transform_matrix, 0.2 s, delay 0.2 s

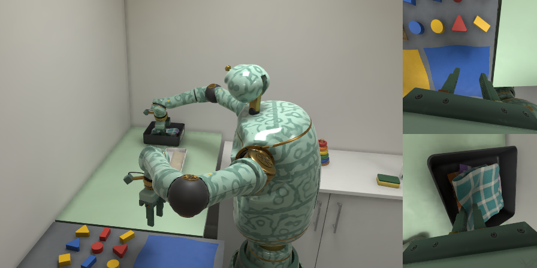R 587 -572 62, 2 -45 -89, 3 -89 45, 14. L 399 266 139, 0 0 -100, -24 -97 0, 46. Base. Camera 128 1188 857, 13 -91 -40, -99 -15 3
right matrix: 0.999 0.034 0.019 0.587 0.039 -0.891 -0.452 -0.572 0.002 0.453 -0.892 0.062; gripper: 0.014
left matrix: 0.970 -0.243 0.004 0.399 -0.243 -0.970 0.003 0.266 0.003 -0.004 -1.000 0.139; gripper: 0.046
base: 0.000 0.000 0.000

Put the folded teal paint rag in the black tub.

right matrix: 0.999 0.034 0.020 0.587 0.039 -0.891 -0.453 -0.579 0.002 0.453 -0.891 0.068; gripper: 0.035
left matrix: 0.970 -0.243 0.004 0.399 -0.243 -0.970 0.003 0.267 0.003 -0.004 -1.000 0.138
